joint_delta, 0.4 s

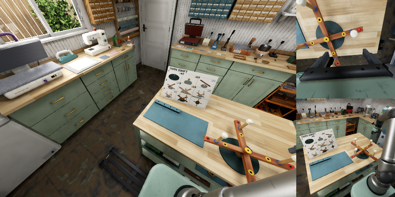R joints 32 22 -14 94 6 65 -45, 423 -349 262, 1 0 -100, -3 -100 0, 110. Torso joints 586. Base. Camera 2 190 728, 59 34 -73, 50 -87 0

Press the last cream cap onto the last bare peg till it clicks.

R496478499527495497503500 B500500500
